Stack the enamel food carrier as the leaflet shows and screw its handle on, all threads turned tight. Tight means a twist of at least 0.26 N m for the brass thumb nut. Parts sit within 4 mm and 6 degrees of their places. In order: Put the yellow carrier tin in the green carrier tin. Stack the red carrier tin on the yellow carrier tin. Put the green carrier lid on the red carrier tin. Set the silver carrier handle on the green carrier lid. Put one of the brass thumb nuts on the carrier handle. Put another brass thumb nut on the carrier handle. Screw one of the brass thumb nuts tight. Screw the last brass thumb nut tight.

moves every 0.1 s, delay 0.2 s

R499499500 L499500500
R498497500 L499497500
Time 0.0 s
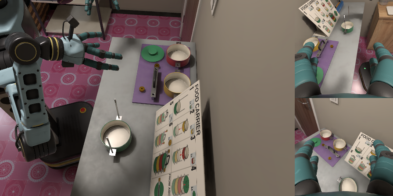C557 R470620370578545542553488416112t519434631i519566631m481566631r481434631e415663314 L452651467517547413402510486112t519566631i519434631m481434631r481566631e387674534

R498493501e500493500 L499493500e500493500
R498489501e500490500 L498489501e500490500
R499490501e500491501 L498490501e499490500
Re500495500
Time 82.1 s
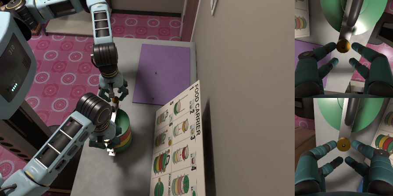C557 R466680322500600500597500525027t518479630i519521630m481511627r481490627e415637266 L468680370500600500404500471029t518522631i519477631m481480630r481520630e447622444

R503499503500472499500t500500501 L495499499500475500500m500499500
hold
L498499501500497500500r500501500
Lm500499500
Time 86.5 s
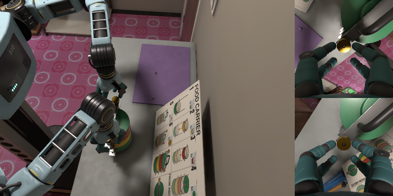C557 R468680322500600500578500563031t518477631i519523631m481523631r481477631e417637267 L467680370500600500423500437030t519523631i519477631m481477631r481522630e447621443

L499500500500497500500
R498499501500501499500t500505500i500495500r500504500 L499500501500499500500t500496500m500505500
R498500501500506499500t500504498i500493498m500493498r500507498 L500500501500505500500t500496499i500507498m500507498r500494499
R495500499500525499500t500515494i500478491m500479491r500521491 L502501503500525500500t500486494i500524490m500522490r500479491
R492501498500545500500t500523489i500466481m500468482r500532482e496497496 L505501504500545500500t500477488i500536479m500533480r500467481
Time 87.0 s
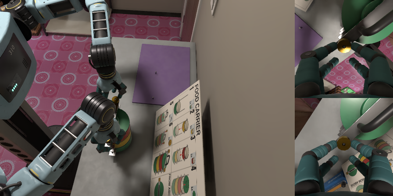C557 R468680322500600500578500563023t518481631i519520631m481518631r481481631e416637267 L467680369500600500424500435023t519520631i519481631m481482631r481519630e447621443

R490500498500560500500t500521490i500469483m500476486r500524486 L508501504499561500500t500478489i500535480m500526484r500473484
R489500499500567500500t500520492i500470485m500485492r500515492 L509500503499568500500t500479491i500533482m500517490r500482490
R489499501500569500500t501518494i500473488m500488494r500512495 L510500501499570500500t500481493i500532484m500515492r500484492
R489499503500569500500t501516494i500475489m500490495r500511495 L509500499500571500500i500531484r500485492
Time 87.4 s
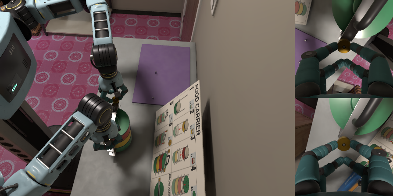C557 R466680322501600500598499519020t518482630i519518630m481505626r481494626e415637265 L469680370500600500402500479019t519518629i519482631m481496625r481506626e447623444

R489500505500569500500t500515494i500477490m500491496r500509496 L509500496500571500500t500482493i500530485m500514492r500486492
R491500507500566500500t500514495i500480492m500493497r500507497 L507500495500567500500t500483494i500528487m500512494r500488494e502504490
R493500506500548500500t500512496i500482493m500495498r500504498 L505500496500548499500t500485495i500526489m500510495r500490495e501501493
R496500504500527500500t500511497i500483494m500497499r500503499 L502500498500527499500t500486495i500524490m500509496r500491496
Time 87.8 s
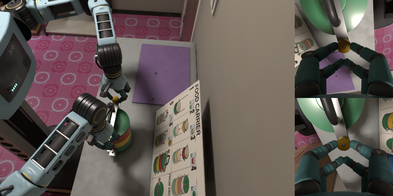C557 R462680322501600500583499445020t518482630i519518631m481505627r481494626e414637265 L472680370499600500417500555020t519518630i519482631m481495626r481506626e448626442

Rt500510497i500485494m500498499r500502499 Lt500487496i500523491m500507497r500493497
R499500501t500509497i500486495m500499499r500501500 Lt500488496i500521491m500506497r500494497
Rt500508498i500487496m500501500r500499500 L499500501t500489497i500519493m500504498r500495498
Rt500507498i500488496 Lt500490497i500518493m500503499r500497499
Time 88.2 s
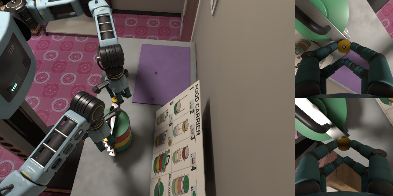C557 R461680323500600500561499421021t518482631i519519631m481506627r481493627e414637265 L473680369500600500439500579020t519518630i519482631m481495627r481506627e448625441

R499500500500499500500t500504499i500494498 L499500501500499500500t500495498i500509497m500502499r500498499
R499500500500497500500t500501500i500500499m500499500r500501500 L499500502500497500500t500500499i500501500m500501500r500499500
R501500499500485500500t500498500i500502500m500501500r500499500 L497500503500485500500t500502500i500498500m500498500r500502500
R503499497500465500500t500496500i500504500m500504500r500496500 L495499505500465500500t500504500i500496500m500496500r500504500
R506498496500447500500t500496500 L492499506500447500500
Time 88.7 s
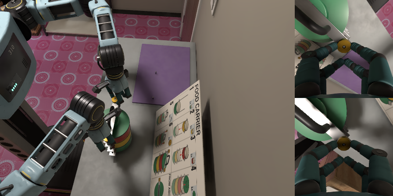C557 R461680323500600500563500422023t518481631i519520631m481507627r481492627e414637265 L473680369500600500438500578023t519520630i519481631m481494627r481507628e448625442

R508498496500437500500 L490499506500436500500t500502500
R509499497500433500500t500499500i500501500m500509502r500492502 L489499504500432500500t500499500m500491502r500508502
R509499499500431500500m500510503r500491503e505497504 L488499502500431500500t500500501m500489503r500510503e498492503
R510499501500431500500m500509503r500491503 L489499500500431500500m500490503r500509503
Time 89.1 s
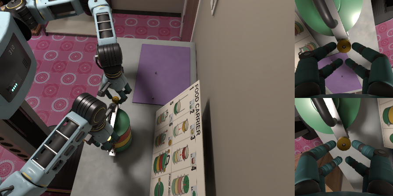C557 R464680322500600500597500478030t518477631i519523631m481512628r481487628e414637265 L471680370500600500403500522029t519523630i519477631m481489627r481512628e448624444

R509499503500431500500m500506502r500494502 L489499498500431500500m500493502r500507502
R507499504500443499500m500504501r500496501 L491500498500443500500
R504500504500463499500 L494499498500464500500m500497501
L496499499500483500500
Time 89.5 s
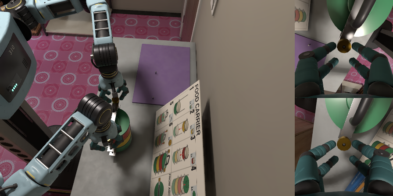C557 R467680322500600501590500544030t518477631i519523631m481521630r481479630e416637267 L468680370500600500410500456029t519523631i519477631m481479630r481521631e447622444

hold
hold
L499500501
R499499500t500505500i500496500m500496500r500504500 Lt500495500i500505500m500505500r500496500
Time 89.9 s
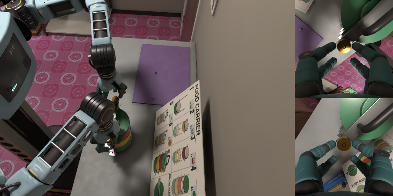C557 R468680323500600501577499563030t518477631i519523631m481522631r481478631e416637267 L467680369500600500422500437029t519523631i519477631m481477631r481522631e447621443

R499499500499499500500
Rt500505500i500496500m500496500 L498500502499499500500t500495500i500505500m500505500r500495500
R499499501499500500500t500504499i500494499m500494499r500506499 L498500502499501500500t500493498i500510497m500509497r500491497
R499499500500506500500t500514494i500477491m500479491r500521491 L499500502500506500500t500485494i500523490m500521491r500479491
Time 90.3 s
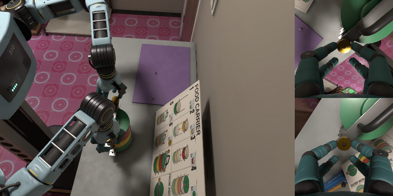C557 R468680322500600500577500564024t518481631i519521631m481519631r481481631e416637267 L467680369500600500423500437023t519519632i519480631m481482631r481518631e447621444

R496500499500525500500t500523489i500465481m500468482r500532482 L503500503500525500500t500482491i500529485m500525487r500475487
R493500498500546500500t500520490i500469483m500476486r500524486 L506500504500545500500t500485494i500523489m500514493r500486493
R490500498500561500500t501516493i500474487m500489494r500511494 L508500504500560500500t500489495i500519492m500504498r500496498
R489500499500568500500t501513495i500478490m500493497r500507497 L509500503500567500500t500490496i500517493m500503499r500497499
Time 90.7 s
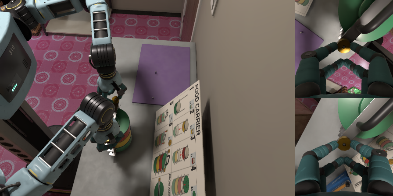C557 R467680322500600500593500537020t518483630i519518630m481505626r481495625e416637266 L468680370500600500407500463020t519518630i519482631m481494626r481506626e447623444

R488499501500570500500t500513495i500480491m500494497r500506497 L510500501500569500500m500502499r500498499e501504497
R488499503500571500500t500512496i500481492m500495498r500505498 L510499499500570500500m500504498r500497498
R489499505500571500500e499497499 L509499497500571500500t500488496i500519492m500505498r500495498
R491500506500567500500r500505498 L507500495500567500500
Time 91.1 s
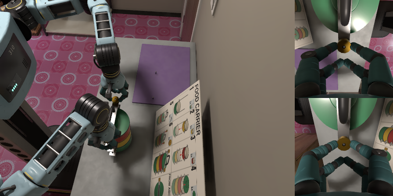C557 R463680322500600500592500461020t518482630i519518630m481506626r481494626e414637265 L471681370500600500408500539020t519518630i519482631m481494626r481507626e448624443

R493500505500548500500t500512496i500482493m500495498 L504500496499548500500i500520491m500506497r500494497
R496500504500527500500 L502500498499527500500i500520492
R498499502t500511496i500483493m500496498r500504498 L500499500i500519492m500505498r500495498
Rm500497498r500503498
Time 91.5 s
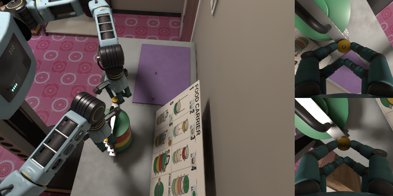C557 R461680323500600500562500421020t518482630i519518630m481506626r481494626e414637265 L473681369499600500438500578020t519518630i519482631m481494626r481506626e448626441

Ri500484494r500503499
hold
R499500500500499500500t500505498i500492497m500498499r500502499 L499499501500499499500t500494498i500510497m500502499r500498499
R499500500500497500500t501500500i500499500m500500501r500500499 L499499502500497499500t500501500i500501500m500500499r500500499
R501499499500485500500t500498500i500502500m500502500r500498500 L497499503500485500500t500502500i500498500m500498500r500502500
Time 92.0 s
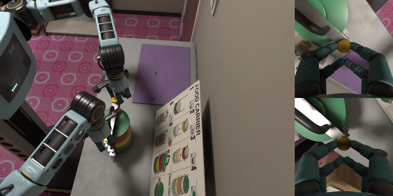C557 R461680323500600500560500420021t518482630i519519630m481507626r481493627e414637265 L473681369500600500440500580021t519518630i519481631m481494627r481506626e448626442

R503498497500465500500t500497500i500504500m500504500r500496500 L495499505500465500500t500504500i500496500m500496500r500504500
R506498496500446500500 L492499506500447500500
R508499496500436500500t500498500 L490499506500436500500t500501500
R509499497500432500500i500499500 L489499504500432500500m500492503r500508503e498493505
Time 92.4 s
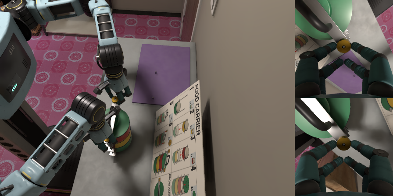C557 R463680322500600500581500442028t519478630i519522631m481510627r481490626e414637265 L472680370500600500418500558028t519522630i519478631m481490627r481510626e448625443

R509499499500431500500t499500500i500499500m500505501r500496501 L488499502500430501500m500490503r500510503e498491503
R510499501500430500500t500500501i500500501m500508503r500492503 L488499500500430501500t500501500m500490503r500510503
R509500503500430500500m500509504r500491504 L489499498500430500500t500501501m500493502r500507502
R507500504500442499500i500501500m500507503r500492503 L491500498500442500500
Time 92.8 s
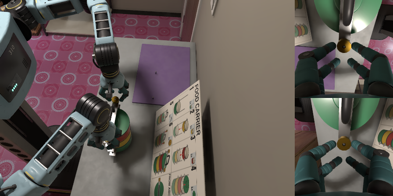C557 R466680322499600500599501516028t518478631i519522631m481514628r481486627e415637266 L469680370500600500401500484029t519522630i519477631m481482629r481518629e447623444

R504500504500463499500 L494499499500463500500m500497501
Rm500503501r500497501 L496499500
R500499501r500498501 Lr500501501
Rm500502500
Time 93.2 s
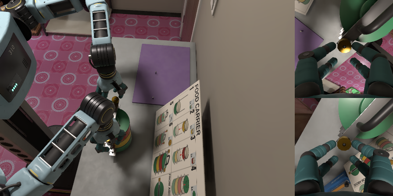C557 R468680322500600500578500562029t518477631i519523631m481521631r481479630e416637267 L467680370500600500422500438030t519523631i519477631m481478631r481522630e447621444

Rr500499500
Rt500505499i500496500m500495500r500505500 Lt500495500i500505500m500505500r500495500
Rm500496500 L499500500
R499500501500501500500t500504500i500496500m500496500 Lt500495500i500505500m500505500r500495500
R499500501500503500500t500504499i500494498m500494498r500506498 L499500501500502500500t500497499i500504499m500504499r500496499
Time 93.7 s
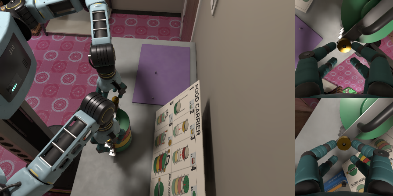C557 R468680322500600500578500563024t518481631i519521631m481519631r481481631e416637267 L467680370500600500422500437024t519520631i519480631m481480631r481520631e447621444

R498500500500508500500t500513495i500479492m500480492r500519492 L500501501500507500500t500490496i500514495m500513495r500486495
R496500499500526500500t500522490i500468484m500470484r500530484 L503501503500526500500t500485493i500524489m500521490r500478490
R493500498500545500500t500519491i500471486m500478488r500522488e496498496 L506501504500545500500t500487494i500521491m500516492r500483492
R490500498500560500500t500518493i500474489m500488494r500513494e495496495 L508500504500560500500t499486495i500521492m500509496r500491496
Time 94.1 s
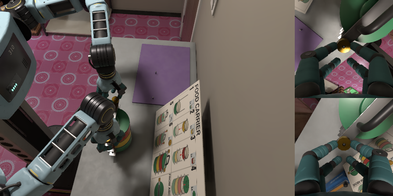C557 R468680322500600500584500555020t518483630i519519630m481506626r481494626e416637267 L467680370500600500417500444020t519518630i519481631m481492627r481507627e447622444

R489500499500566500500t500515495i500478491m500491496r500509496 L509500502500567500500t499487496i500520493m500506498r500494498
R489500501500568500500t500513495i500480492m500494497r500507497 L510500500500569500500
R489500503500569500500t500512496i500482494m500495498r500505498 L510500498500570500500t500488496i500519492
R490500505500569500500t500510497i500485495m500498499r500502499 L509500496499570500500t500489497i500517494m500504499r500496498e502504492
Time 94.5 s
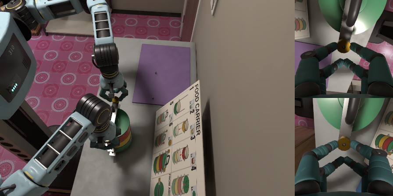C557 R464680322500600500598500479020t518482630i519519630m481506627r481494627e414636265 L470680370500600500402500521020t518518630i519481631m481494627r481506627e448624444

R491500506500566500500t500509498i500487496m500499500r500501500 L508501495499567500500t500491497i500515494m500502499r500498499
R494500505500547500500t501508498i500488496m500500501r500499500 L505500496500548500500t500492498i500513496m500501500r500500499
R496500503500527500500t501507498i500490497m500501501 L502500498500527499500t500493498i500511496m500499500r500502500
Rt500506498i500492498m500503501r500497501 Lt500494498i500510497m500497501r500502501
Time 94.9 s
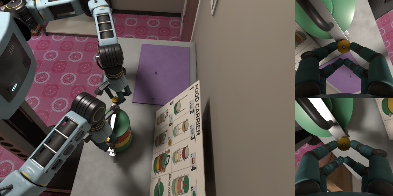C557 R462680323500600500567500426021t518482631i519519631m481507627r481493627e414637265 L473681369499600500434500575021t518518631i519481631m481493627r481507627e448626442

R499500501t500505498i500494498m500504501r500496501 Li500509497r500502501
Rt500505499i500495499m500504502r500496502 Li499510497
Ri500493498m500502501r500498501 Lt500493498i499512496m500501500r500499500
R499500500500499500500t500503499i500496499m500499500r500501500 L499500501500499500500t500496499i500506498m500501500r500499500
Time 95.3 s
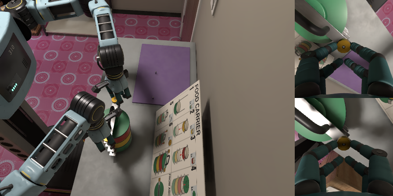C557 R461680323500600500560500420022t518481631i519519631m481511629r481489629e414637265 L473680369500600500441500581021t518518631i519481631m481491628r481509628e448626441

R500500500500497500500t500500499i500499500m500498499r500502499 L499500501500497500500t500501500i500500501
R501500499500484500500t500498500i500502500m500501499r500499499 L498500502500484500500t500502500i500498500m500497500r500503500
R504499497500464500500t500496500i500504500m500504500r500496500 L495499504500464500500t500504500i500496500m500495500r500505500
R506499496500446500500i500504500 L492499506500446500500
R508499496500436500500i500502500m500503500 L490499506500436500500t500502500i500499500
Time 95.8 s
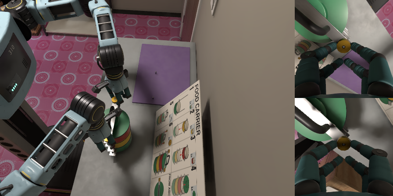C557 R462680323500600500567500426025t518480631i519521631m481511629r481490628e414637265 L473681369500600500434500575025t518520631i519479631m481490628r481509628e448625442

R509499497500432500500m500507501r500493501 L489499505500432500500
R509499499500431500500m500507502r500492502 L488499503500431500500m500494502r500507502e498491503
R510499501500430500500m500507502r500493502 L488499500500430500500m500492502r500508502
R509499503500430500500r500495501 L488499498500430500500m500492502r500508502
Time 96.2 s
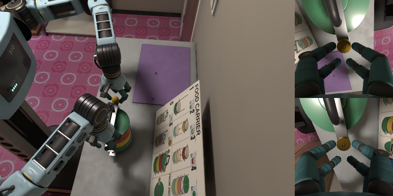C557 R465680322500600500599500487030t518477631i519523631m481517629r481484629e415637265 L470680370500600500401500514029t518523631i519477631m481487628r481513628e447624444

R507499504500442500500m500503501r500497501 L491500497500442500500i500499500m500495502r500506502
R504500504500463499500 L494500498500463500500m500497501
hold
Rm500501500
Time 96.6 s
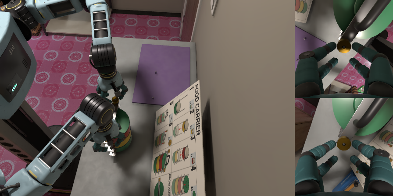C557 R468680322499600500583500556030t518477631i519523631m481522631r481478631e416637267 L467680370500600500417501444029t518523631i519477631m481478631r481521631e447621443

R499499501 L498499501
Lm500499500
Rt500505500i500495500m500495500r500505500 Lt500496500i500505500m500504500r500495500
R499499500499501500500 L499499501499501500500
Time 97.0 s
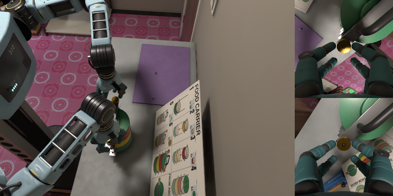C557 R468680323500600500577500564030t518477631i519523631m481523631r481477631e416637267 L466680369500600500422501437030t518523631i519477631m481478631r481523631e447621443

R499499500499503500500t500505500i500495500m500495500r500505500 L499499502499503500500t500496500i500505500m500504500
R499500500499504500500t500505498i500492497m500492497r500508497 L499499502499505500500t500495498i500508497m500507498r500492497
R498500500500509500500t500514494i500477490m500478490r500521490 L500500502500509500500t500485494i500524490m500522491r500478490
R495500499500525500500t500521490i500468483m500470484r500529484e498498498 L503500503500526500500t500477489i500535480m500532482r500467481
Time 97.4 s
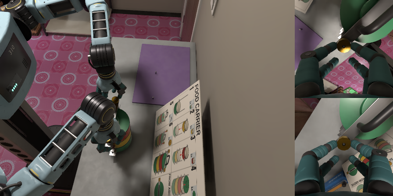C557 R468680322500600500579500562023t518481631i519520631m481517631r481483631e417637267 L466680370500600500421500439023t518519631i519480631m481482630r481517631e447621444

R492500497500545500500t500518492i500472486m500479489r500520489e495497495 L506500504500544500500t500479490i500533482m500524486r500476486
R490500498500559500500t500518493i500473487m500487493r500514493 L508499504500559500500t500481492i500530485m500516492r500484492
R489500499500566500500t500516494i500475489m500489495r500512495 L509499502500565500500t500483494i500527488m500513494r500487494
R489499501500568500500t500515495i500476490m500490496r500510496 L510500500500567500500t500484495i500526489m500511495r500489495
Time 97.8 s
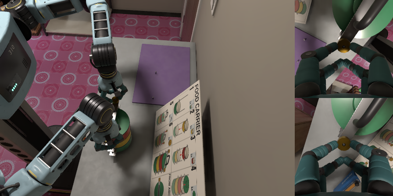C557 R466680322500600500597500526020t518482630i519518630m481505626r481494626e415637266 L468680370500600500403500475019t519518630i519482631m481494626r481505626e447623444

R489500503500569500500t500514495i500478491m500491496r500509496 L509500498500568500500t500486495i500523490m500509495r500491495
R489500505500569500500t500513495i500480492m500493496r500507496 L508500496500568500500t500488496i500521492m500507497r500494497
R490500506500566500500t501512496i500482493m500495497r500505497 L507500495500565500500t500490497i500517494m500503499r500497499
R493500505500548500500t501511497i500484494m500496498r500504498 L504500496500547500500t500492498i500515495m500501500r500499500
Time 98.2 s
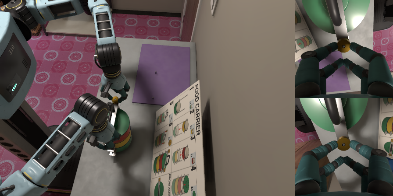C557 R463680322500600500587500451020t518482630i519518630m481506627r481494627e414637265 L472680370500600500413500549020t519518630i519481631m481493627r481505627e448625443

Rt500510497i500485495m500497499r500503499 L502500498t500493498i500513496m500499500r500501500
Rt500510497 Lt500494499i500511497m500498501r500502501
Rt500510497i500486495m500498499r500502499 Lt500496499i500509497m500496501r500504501
Rt500509497r500502499 Li500508497m500496501r500504501
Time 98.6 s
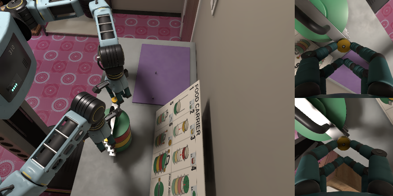C557 R462680323500600500560500420021t518481631i519518631m481506627r481493627e414637265 L473680369499600500439499579021t519518631i519481631m481492628r481507627e448626441

Ri500487496r500501500 Lt500497499i500507498m500495501r500505502
R499500500500499500500t500504499i500493498m500499500 Lt500498499i500503499m500499500r500501500
R499500500500497500500t500501500i500499500m500499500r500501500 L498500501500498500500t500499500i500501500m500503499r500497499
R501499499500485500500t500498500i500502500m500502500r500498500 L497500502500485500500t500502500i500498500m500501499r500499499e499496502
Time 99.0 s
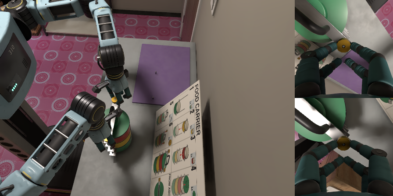C557 R462680323500600500560500420021t518481631i519518631m481507627r481493627e414637265 L473680369499600500439499579022t519519631i519480631m481487629r481511629e448626441

R504499497500465500500t500496500i500504500m500504500r500496500 L495499504500464500500t500504500i500496500m500498500r500502500
R506499496500447500500m500504500e502496501 L492498506500446499500t500505500i500496500m500496500r500504500
R508499496500436500500 L490498506500436499500t500503500m500494501r500507501
R509498497500432500500t500501500m500507501r500493501 L489499505500432500500t500501500i500499500m500493502r500509502
